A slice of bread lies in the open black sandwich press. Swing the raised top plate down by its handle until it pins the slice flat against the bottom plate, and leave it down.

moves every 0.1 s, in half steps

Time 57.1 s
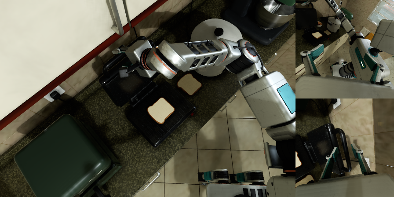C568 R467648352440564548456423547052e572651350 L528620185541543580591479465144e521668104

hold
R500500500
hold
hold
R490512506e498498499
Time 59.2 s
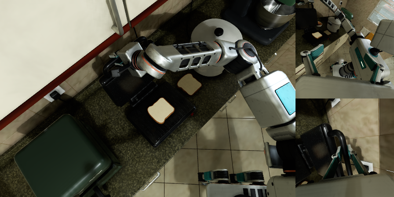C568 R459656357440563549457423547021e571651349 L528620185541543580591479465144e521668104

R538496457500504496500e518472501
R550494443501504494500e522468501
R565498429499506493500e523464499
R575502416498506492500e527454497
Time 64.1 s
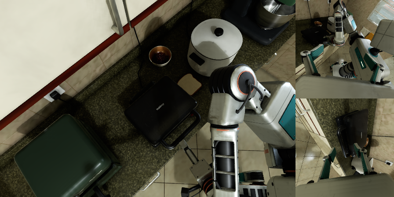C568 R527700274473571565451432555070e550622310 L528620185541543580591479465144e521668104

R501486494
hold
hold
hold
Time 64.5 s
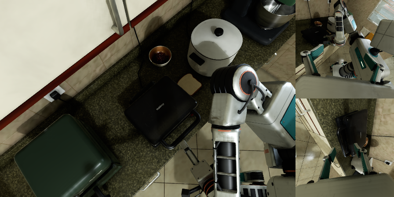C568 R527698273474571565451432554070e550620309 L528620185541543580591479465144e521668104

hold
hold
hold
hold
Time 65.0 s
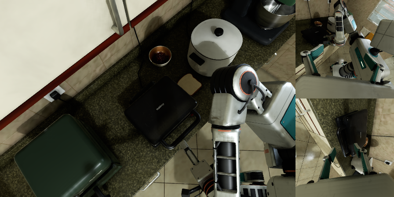C568 R527698273474571565451432554070e550620309 L528620185541543580591479465144e521668104

done
